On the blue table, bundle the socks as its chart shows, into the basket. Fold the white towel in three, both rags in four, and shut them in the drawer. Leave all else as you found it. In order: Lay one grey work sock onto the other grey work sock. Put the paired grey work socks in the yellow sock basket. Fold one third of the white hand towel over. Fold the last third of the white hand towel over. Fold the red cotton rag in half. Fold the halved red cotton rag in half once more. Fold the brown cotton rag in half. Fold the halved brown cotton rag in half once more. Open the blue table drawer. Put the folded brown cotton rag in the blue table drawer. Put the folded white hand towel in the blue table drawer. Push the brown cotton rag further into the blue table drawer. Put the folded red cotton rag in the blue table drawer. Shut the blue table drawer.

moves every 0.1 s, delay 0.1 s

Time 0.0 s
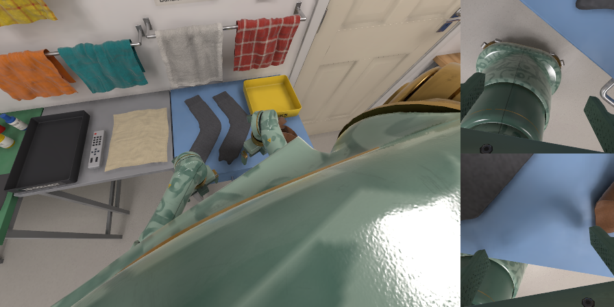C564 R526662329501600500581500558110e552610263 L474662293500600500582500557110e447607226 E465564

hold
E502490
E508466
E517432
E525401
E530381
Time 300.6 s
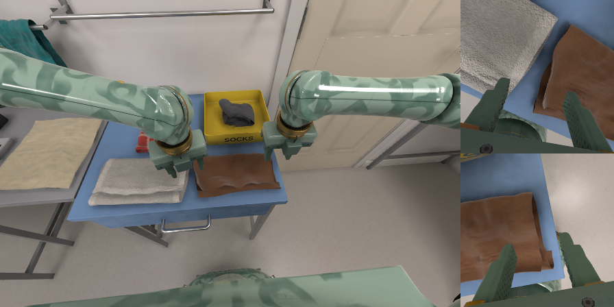C555 R531603319500600507600500509048e602543301 L466601307497600506595501531060e401522292 E495555

R488509498 L460489496500507499500
R491510499 L462490497500507500500
R493510499 L464490497500507501500
R494511499 L464491496500508501500
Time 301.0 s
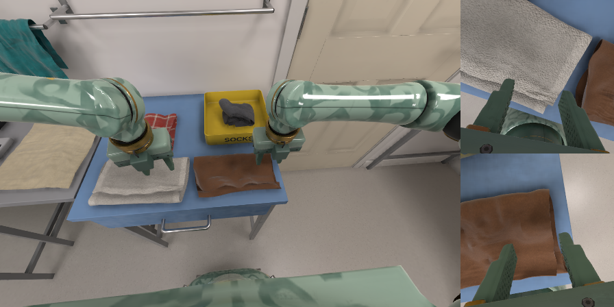C555 R527607319499600507600500509048e598547303 L450596306499600507598500521050e385522280 E495555

R495510499 L466492496500508500500
R497510499 L469493497500507501500
R498508499 L475495498500505501500
R500506500 L482497498500503501500
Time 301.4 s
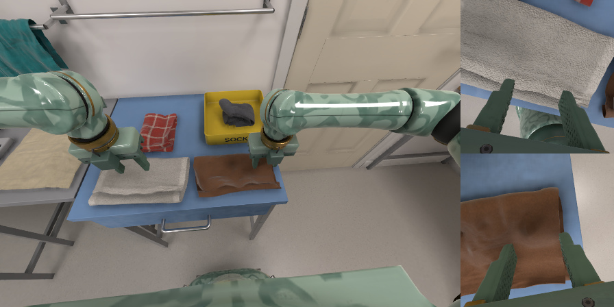C555 R525611318499600507600500509048e597549304 L439594305499600507599500511050e377523270 E495555

L490498499500502500500
L496499499
hold
hold
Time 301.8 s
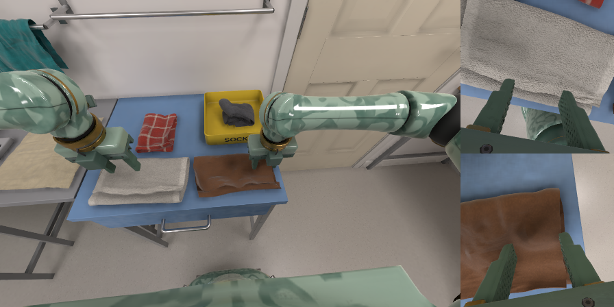C555 R525612318499600507600500509048e596550303 L435593304500600507600500509050e373524265 E495555

R499502499
R499504499
R499507500
R500510501
R500511500
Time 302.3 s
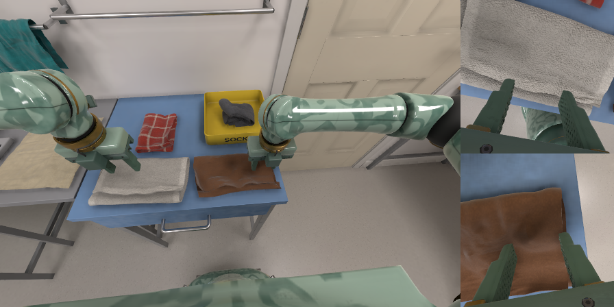C555 R525614318499600507600500509048e596551303 L435593304500600507600500509050e373524265 E495555

R499511500
R499508500
R500506500
hold
